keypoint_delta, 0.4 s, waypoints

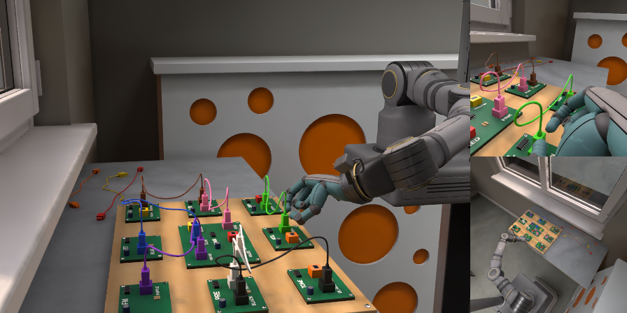R 84 285 817, -68 73 -6, -27 -17 95, 7, tips 18 25 89, 15 52 91, 6 37 53. Base. Camera 1133, 0 22 98, 100 1 0

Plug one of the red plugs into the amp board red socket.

R517475502501500496499498504t497500501i500501500m500499507
